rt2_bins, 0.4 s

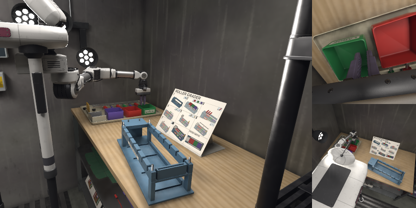R 818 217 99, 1 0 -100, -100 9 -1, 14. Base. Camera 89 -1122 516, 52 81 -27, 85 -53 4

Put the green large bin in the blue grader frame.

0 125 135 107 128 128 128 223 128 128 128
